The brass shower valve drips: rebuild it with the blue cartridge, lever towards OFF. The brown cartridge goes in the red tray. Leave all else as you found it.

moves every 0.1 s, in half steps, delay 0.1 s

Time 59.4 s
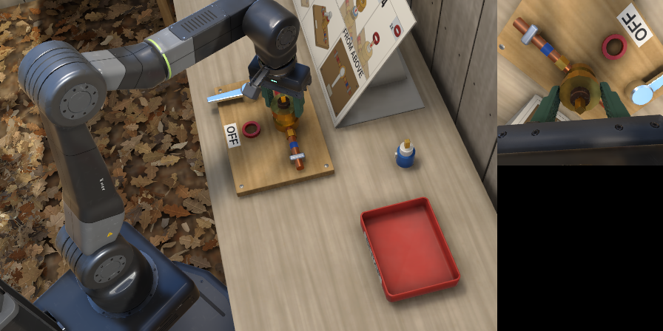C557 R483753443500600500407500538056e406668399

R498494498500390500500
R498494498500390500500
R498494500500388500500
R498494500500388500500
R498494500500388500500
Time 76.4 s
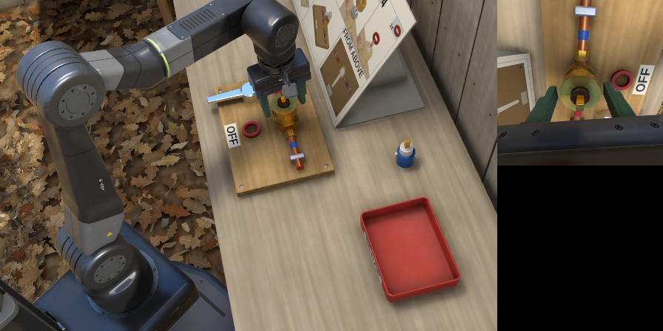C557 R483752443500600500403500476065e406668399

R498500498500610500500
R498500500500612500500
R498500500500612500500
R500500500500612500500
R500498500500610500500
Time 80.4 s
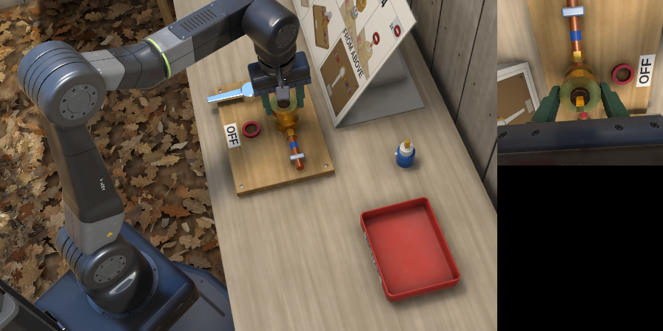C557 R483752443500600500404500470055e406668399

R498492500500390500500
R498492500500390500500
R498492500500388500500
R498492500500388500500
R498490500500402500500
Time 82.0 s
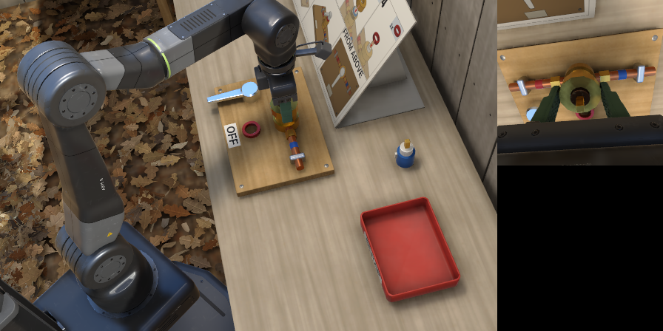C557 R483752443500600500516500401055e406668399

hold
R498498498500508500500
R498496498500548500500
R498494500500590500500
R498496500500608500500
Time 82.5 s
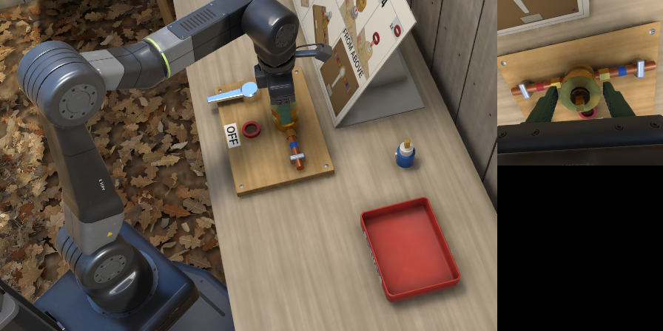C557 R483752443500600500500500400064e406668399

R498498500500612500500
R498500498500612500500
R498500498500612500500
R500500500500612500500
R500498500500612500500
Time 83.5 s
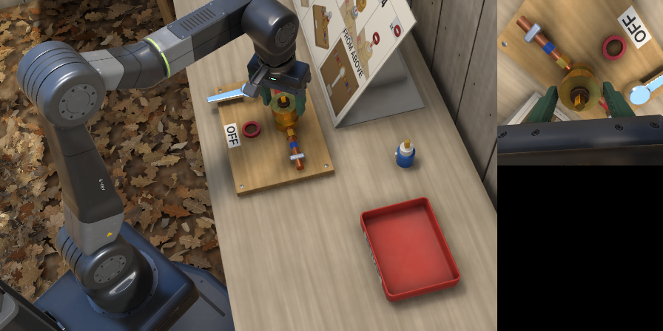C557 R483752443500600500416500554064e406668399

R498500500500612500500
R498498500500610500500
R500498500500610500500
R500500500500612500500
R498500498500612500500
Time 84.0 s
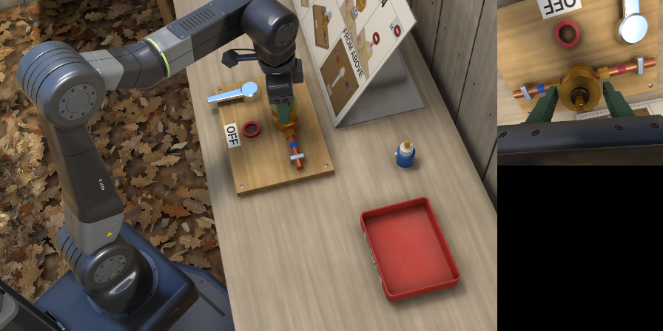C557 R483752443500600500508500600064e406668399

R498500498500610500500
R498500500500610500500
R498500500500612498500
R498498500500612498500
R498498500500612500500
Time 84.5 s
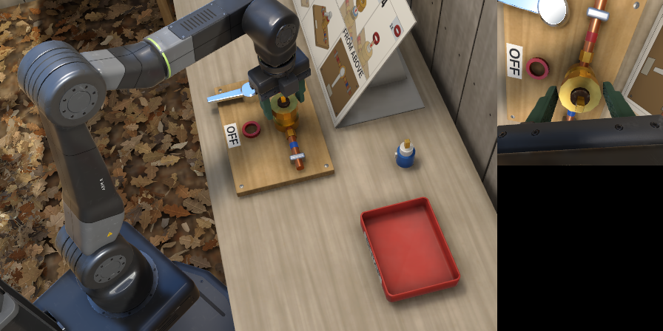C557 R483752443500600500592500540064e406668399

R500500500500604500460
R500500498500564500460
R498498498500520500460
R498498500
R498498500500500498490
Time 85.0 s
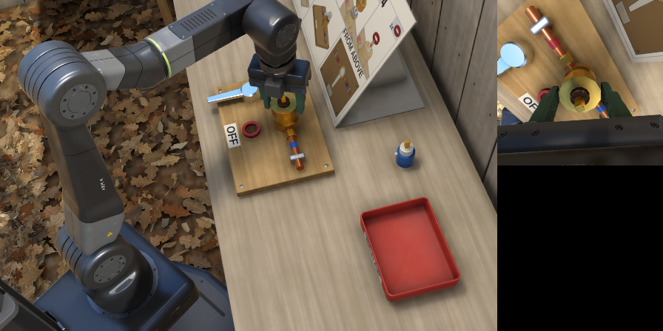C557 R483752443500600500595500470056e406668399

R498498500500500498490
R498498500500492500490
R498498500500452500500
R498498500500410500500
R498498500500392500500
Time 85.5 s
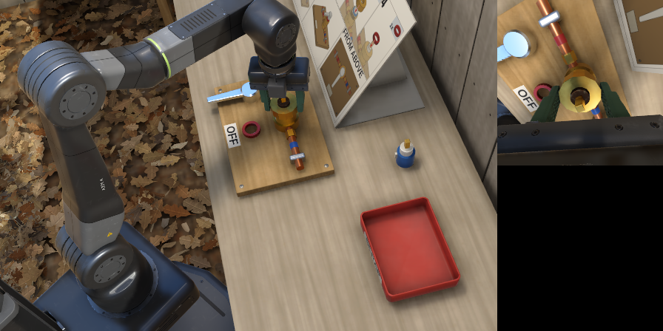C557 R483752443500600500600500495056e406668399

R498498500500388500500
R498496500500388500500
R498496500500388500500
R498496500500388500500
R498496500500388500500
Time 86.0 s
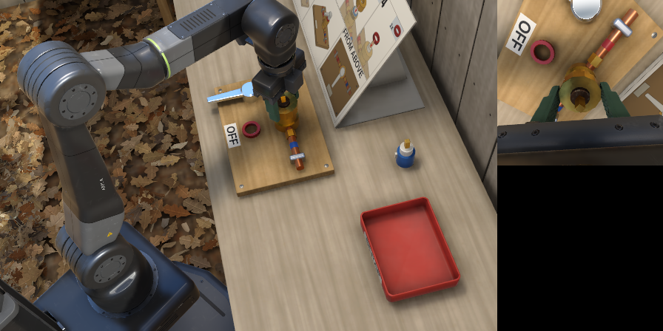C557 R483752443500600500552500586056e406668399

R498496500500388500500
R498496500500390500500
R498496500500390500500
R498494500500388500500
R498494500500388500500
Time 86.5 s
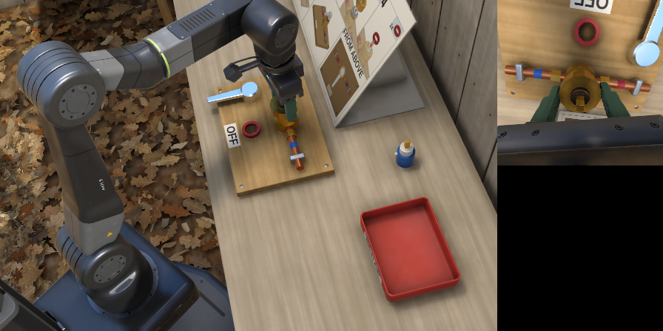C557 R483752443500600500449500586056e406668399

R498494500500388500500
R498494500500388500500
R498494500500388500500
R498494500500390500500
R498494500500390500500
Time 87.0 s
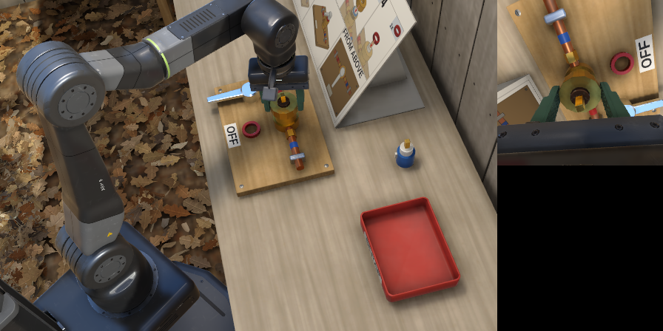C557 R483752443500600500400500496056e406668399

R498492500498388500500
R498492500498388500500
R498492500500388500500
R498492500500388500500
R498492500500388500500
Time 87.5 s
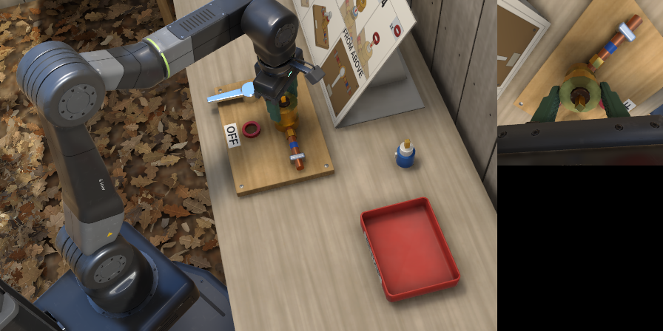C557 R483752443500600500456500410056e406668399

R498496498500396500500
R498498498500438500500
R498498498500480500500
hold
hold
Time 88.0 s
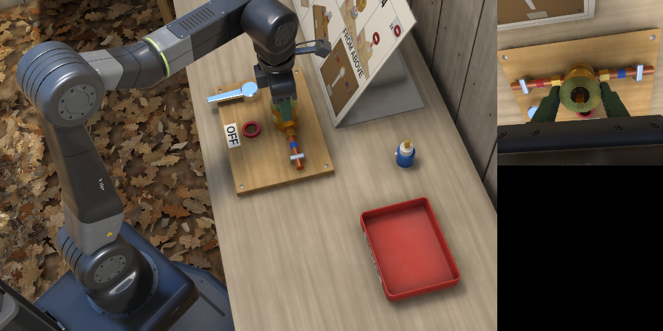C557 R483751443500600500516500401056e406667399

R498468500
R498436498500504500500
R494418489500518500500
R487420478500540500500
R479448465500566500500
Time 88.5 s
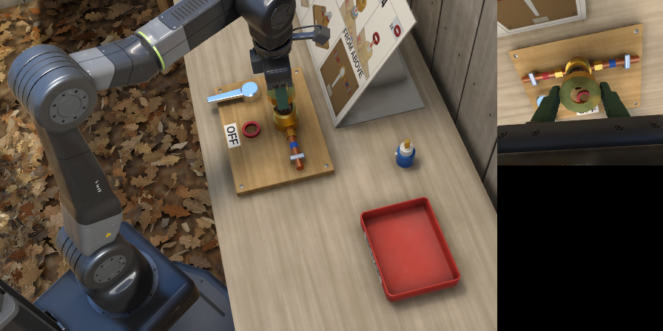C557 R482737442500600500505500400056e403667396

R474478456500584500500
R473494452500592500500
R471498451500594500500
R471504451500594502500
R473512452500592502500
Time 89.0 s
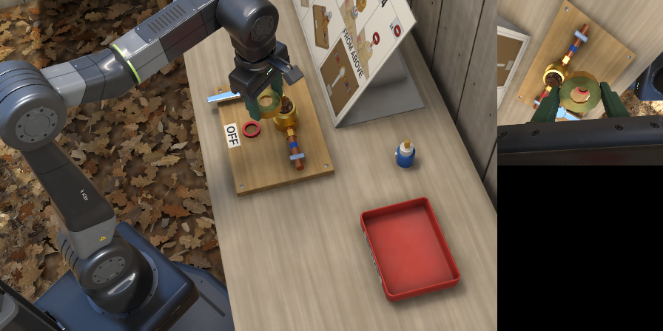C557 R475733429500600500429501429055e394664388

R475530452498590500500
R476552456498584500500
R482576473500554500500
R492594489500524500500
R497590495500508500500
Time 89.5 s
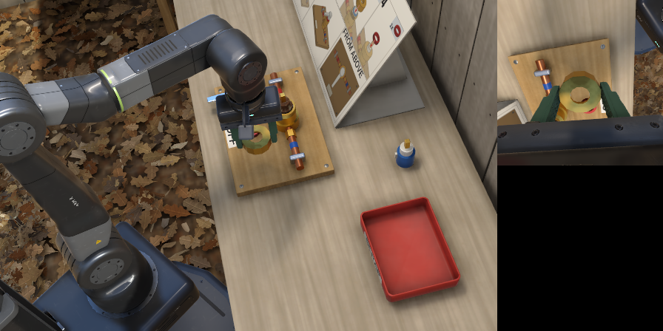C557 R469748419500600500400500490056e388664383

R500576498
R500550500
R498528500
R498512500
R498502500
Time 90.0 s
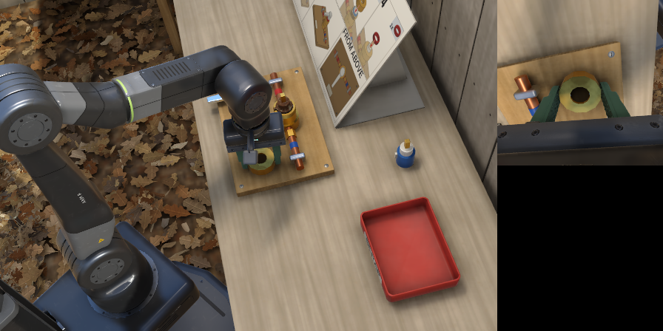C557 R469764418500600500400500492056e393664386

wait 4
R500500502
hold
hold
hold
R500500500500500500516
hold
hold
hold
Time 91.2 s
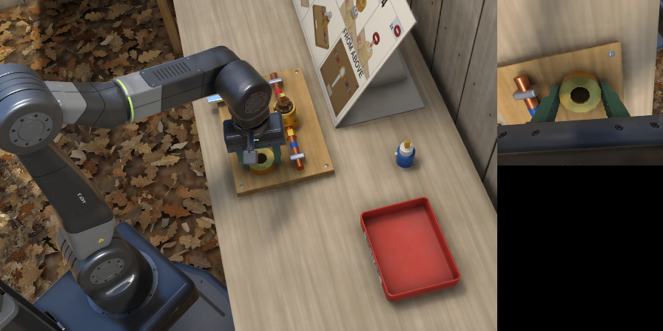C557 R469764419500600500400500492056e393664386

hold
hold
R498484500
R498456500
R500428500
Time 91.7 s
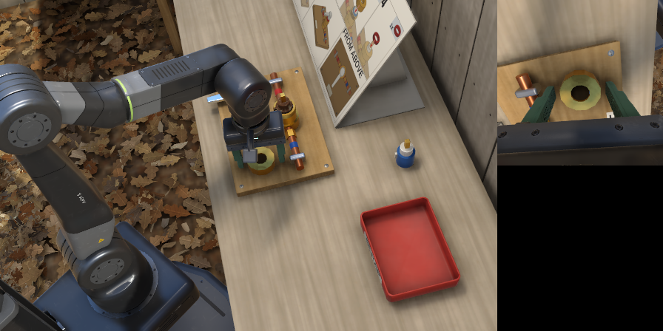C557 R469761419500600500400500492072e393664386

R500410502500502500500
R504408511500520500470
R514416526500546500500
R524436542500568502500
R527464550500584502500
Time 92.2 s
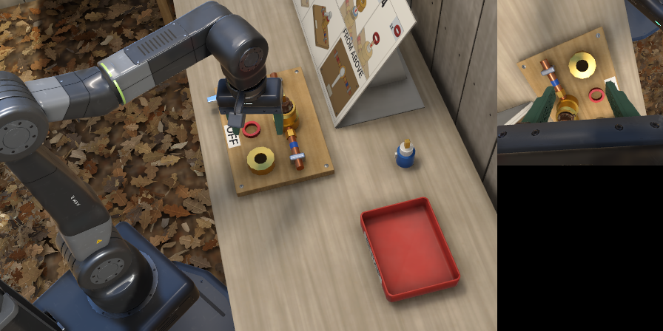C557 R472738423501600500401501517061e388664383

R528484555500590500500
R528494555500590500500
R528502555500592500500
R529506553500592500500
R524526544500576498500
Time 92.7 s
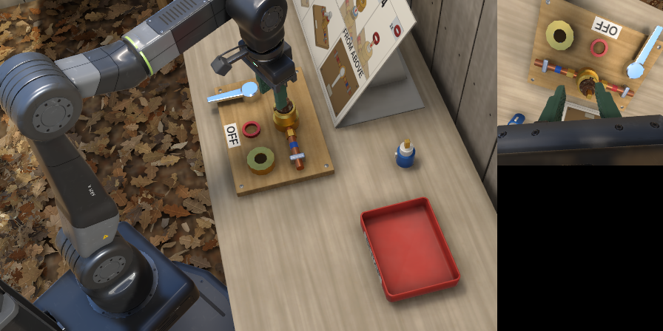C557 R480735438500600499449501586042e399665392

R516558529502550498500
R508566513502526500500
R501554504500510500500
R498532500500502498460
R498512500502500498460
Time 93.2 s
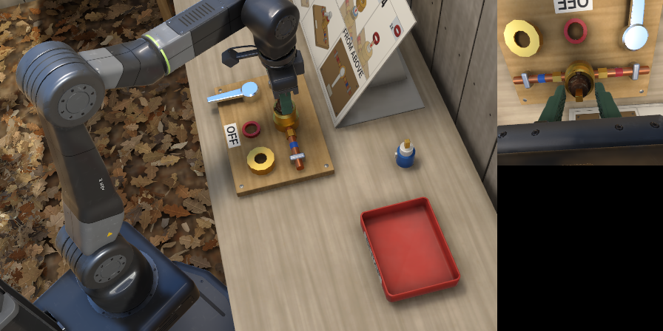C557 R483749444500600499481501598042e406668399

R498502498502500500460
hold
R498498500500500500473
hold
hold
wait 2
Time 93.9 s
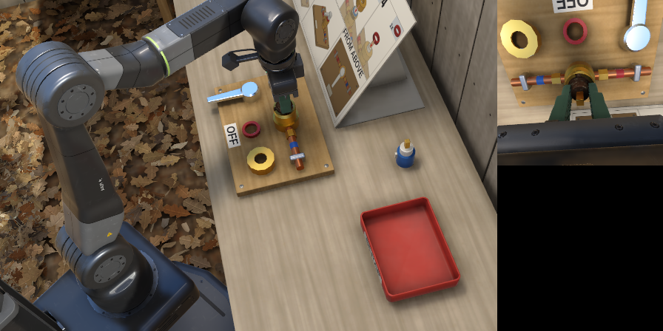C557 R483750443500600500481500598023e406668399

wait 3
R498464500
R501432496
R511420479
R526424459
R542454435500502500500
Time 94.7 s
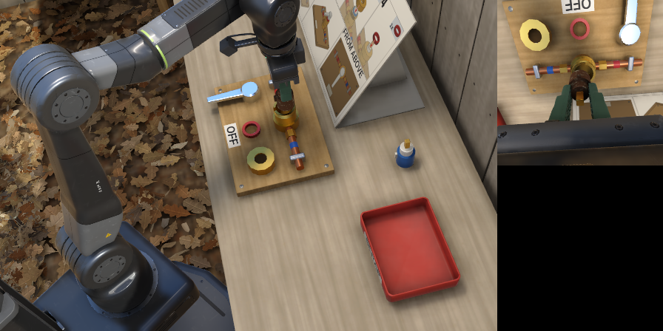C557 R485736440500600500481500598023e404667397

R555490417
R562506410498504500500
R562508410
R560508410498502500500
R560508410500504500500
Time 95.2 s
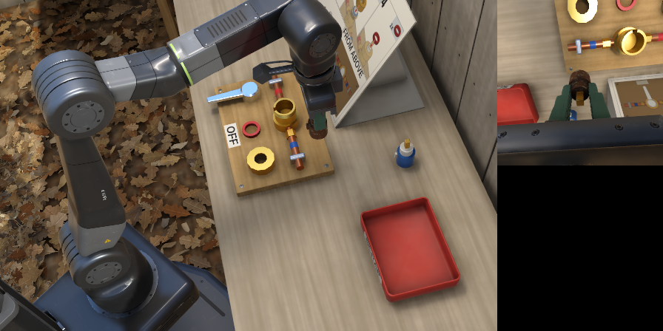C557 R501734417500600500483500599023e411668394

R562508410
R562508410498502498500
R559508412498502498500
R559506412498504500500
R560506410
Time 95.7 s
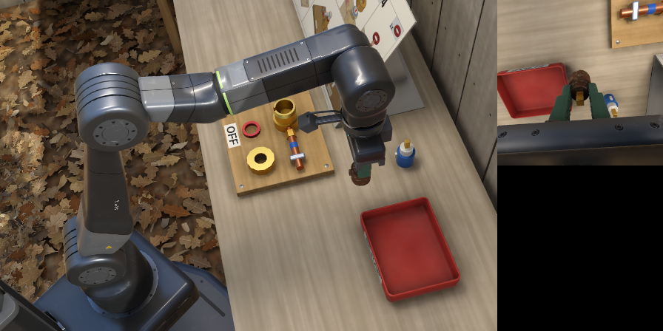C557 R519736392500600500486500599023e425672390

R559510412500502498500
R557516413500504498500
R552524421
R534540448
R513548478
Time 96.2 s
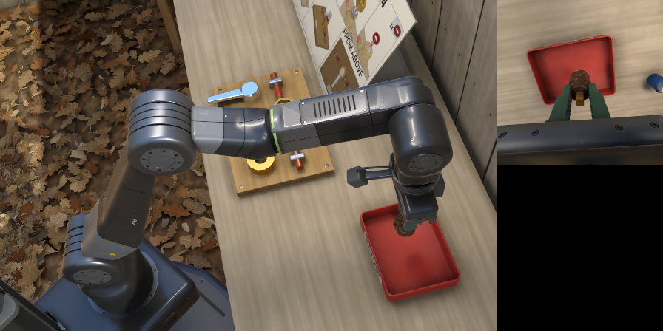C557 R535742369500600500488499599023e442681383

R501530494
hold
hold
hold
R498518502
R498538502
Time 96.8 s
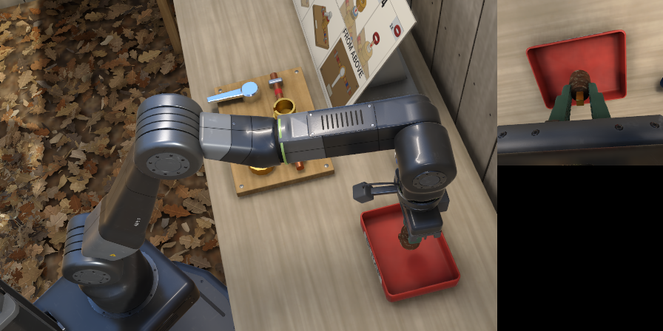C557 R536747368500600500488500599023e444682382

R498542500
R496534499
R496526499
R498516502
R498506502
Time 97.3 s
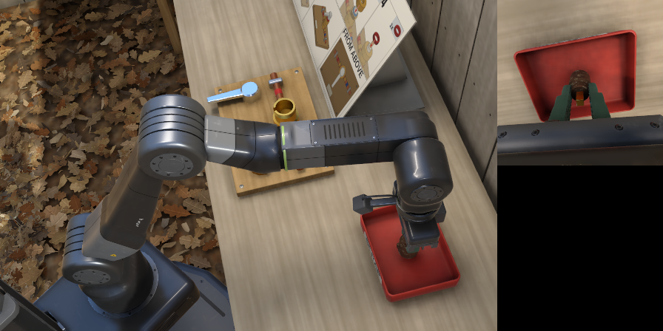C557 R536758368500600500488500599023e445683382

hold
hold
R498498500500500500518
hold
hold
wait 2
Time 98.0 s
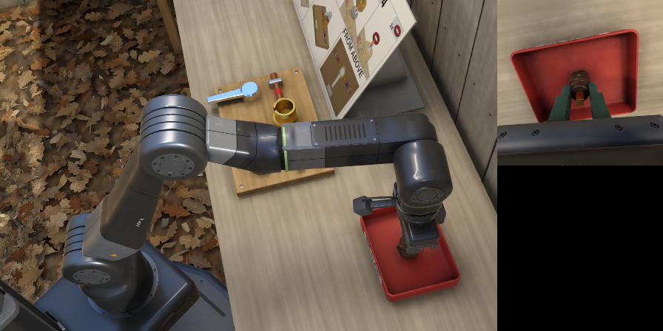C557 R536759368500600500488500599034e446683382

hold
R496494499
R496472499
R498446502500500500488
R500426514
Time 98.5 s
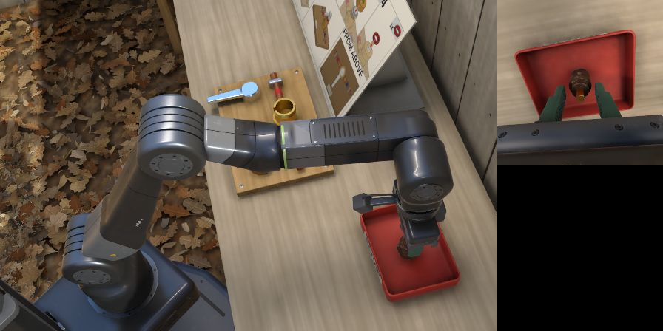C557 R536755368500600500488500599041e445683382

R502424531
R504450557
R506484582
R508502596
R508504596
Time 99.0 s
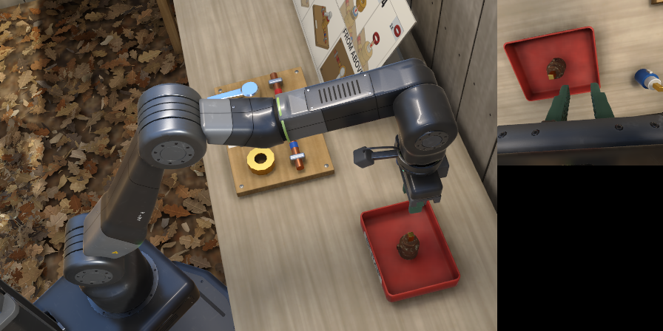C557 R537742383500600500488500599029e445683387

R508502596
R506504596
R506504596
R507504590
R505516565
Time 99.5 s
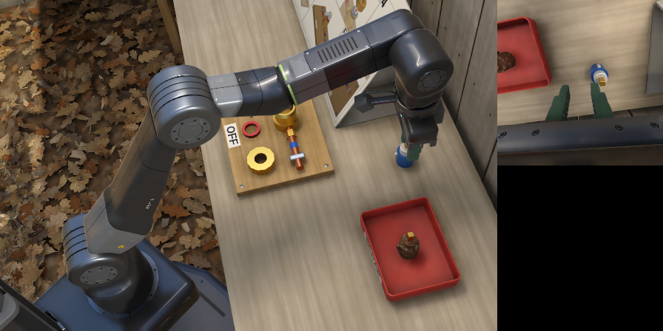C557 R540744410500600500488500599029e448687398

R501524536
R500516516
hold
hold
hold
hold
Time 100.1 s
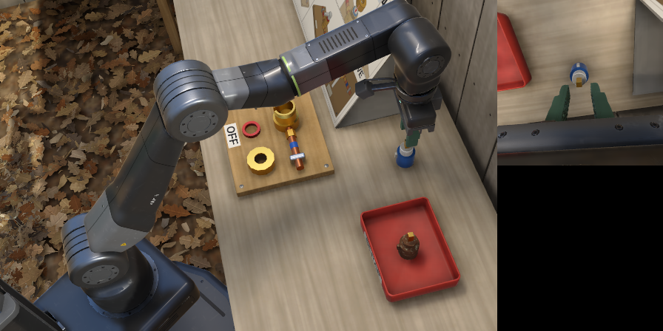C557 R541748417500600500488500599029e450689403

R496516497
R494534497
R496536497
R498526500
R498514500
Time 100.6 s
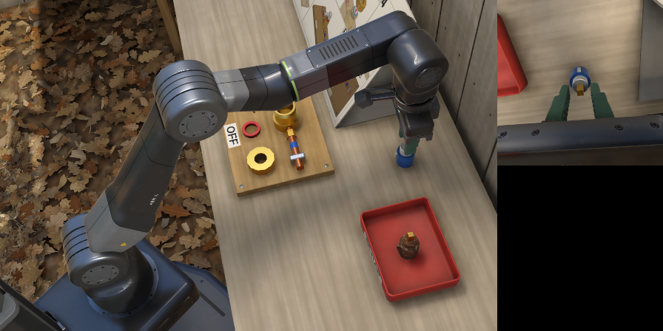C557 R541754417500600500488500599029e449689403

hold
R496498499
R496498499500500498470
hold
hold
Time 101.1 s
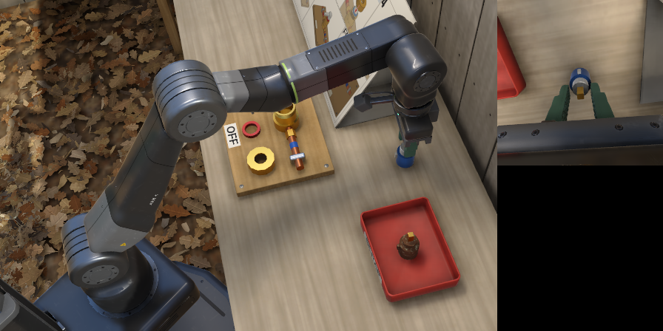C557 R541756417500600500488500599029e449689402

hold
hold
hold
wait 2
R498470500
R498440502500498500500
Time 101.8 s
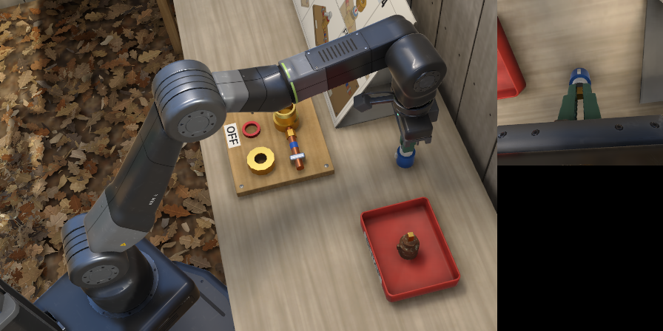C557 R541755417500600500488500599008e449689402

R492416503
R485408506
R463416515500498500500
R442434526
R422458533500496500500
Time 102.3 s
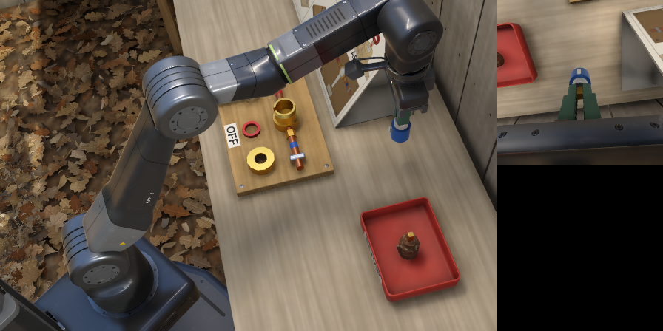C557 R535733419501600500487500599008e446686403

R414482538
R409494541500498502500
R407496541500498502500
R407498541500498500500
R407498541500496500500
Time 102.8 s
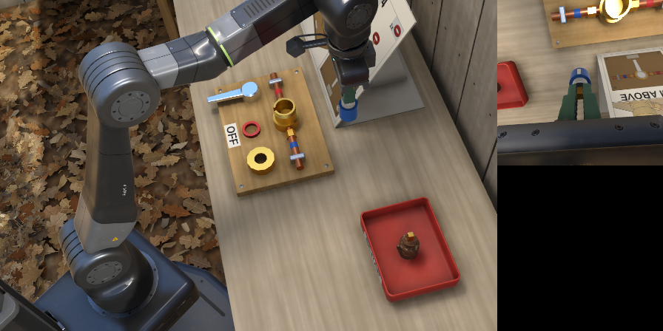C557 R511730430500600500484500599008e425674402

R409498541
R411498542500498500500
R416504536
R425512531502498500500
R451526519
